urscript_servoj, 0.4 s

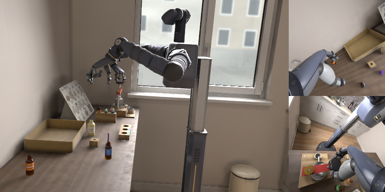R joints 93 65 -108 70 121 -104 -138, 439 -459 268, 0 0 -100, -80 60 0, 44, tips 15 16 124, 24 75 125, 6 75 125, -10 43 56, -22 42 51. L joints 60 80 -42 118 72 -79 36, 490 371 413, 0 0 -100, -100 0 0, 73, tips 15 -3 125, 24 -91 126, 7 -91 125, -10 -40 66, -22 -39 59. Torso joints 891. Base. Camera 298 1838 682, -3 -98 -22, -100 1 6
servoj([1.6291, 1.1295, -1.8845, 1.2296, 2.1102, -1.8195, -2.4165]) # right
rq_move(139) # right
set_thumb([0.015, 0.016, 0.124]) # right
set_index([0.024, 0.075, 0.125]) # right
set_middle([0.006, 0.075, 0.125]) # right
set_ring([-0.010, 0.043, 0.056]) # right
set_little([-0.022, 0.042, 0.051]) # right
servoj([1.0462, 1.3907, -0.7305, 2.0677, 1.2638, -1.3736, 0.6255]) # left
rq_move(62) # left
set_thumb([0.015, -0.003, 0.125]) # left
set_index([0.024, -0.091, 0.126]) # left
set_middle([0.007, -0.091, 0.125]) # left
set_ring([-0.010, -0.040, 0.066]) # left
set_little([-0.022, -0.039, 0.059]) # left
set_torso([0.891])
set_base([0.000, 0.000, 0.0000])

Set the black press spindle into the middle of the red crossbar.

servoj([1.6005, 1.1091, -1.9292, 1.2074, 2.1220, -1.7598, -2.4534]) # right
rq_move(177) # right
set_thumb([0.016, 0.038, 0.120]) # right
set_index([0.023, 0.064, 0.123]) # right
set_middle([0.006, 0.063, 0.122]) # right
set_little([-0.021, 0.041, 0.051]) # right
servoj([1.0449, 1.3924, -0.7308, 2.0683, 1.2640, -1.3714, 0.6255]) # left
rq_move(60) # left
set_thumb([0.015, -0.002, 0.125]) # left
set_little([-0.021, -0.039, 0.059]) # left
set_base([0.000, 0.000, 0.0001])
